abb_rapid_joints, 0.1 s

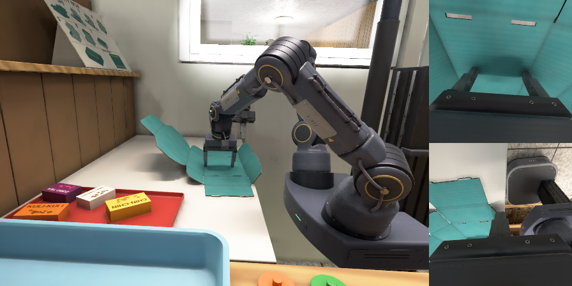R joints 50 5 7 104 3 74 -134, 296 -401 71, 0 42 -91, -100 0 0, 0. L joints -23 52 27 88 -31 48 -27, 417 -158 17, 1 -32 -95, 100 1 0, 92. Torso joints 399. Base. Camera 462 725 323, -3 -97 -25, -100 2 3
T_ROB_R: MoveAbsJ [50.1,4.9,6.7,104.0,3.0,74.2,-134.5], vmax, fine, tool0;
T_ROB_R: g_MoveTo 0.0;
T_ROB_L: MoveAbsJ [-22.9,52.1,27.2,88.2,-31.0,48.0,-26.7], vmax, fine, tool0;
T_ROB_L: g_MoveTo 91.5;
Set_torso [399.1];
Set_base [0.0,0.0,0.0];

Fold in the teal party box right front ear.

T_ROB_R: MoveAbsJ [50.2,5.3,6.5,105.2,3.0,72.6,-134.8], vmax, fine, tool0;
T_ROB_R: g_MoveTo 0.1;
T_ROB_L: MoveAbsJ [-23.3,52.8,26.4,89.1,-31.6,46.8,-26.0], vmax, fine, tool0;
T_ROB_L: g_MoveTo 91.7;
Set_torso [398.3];
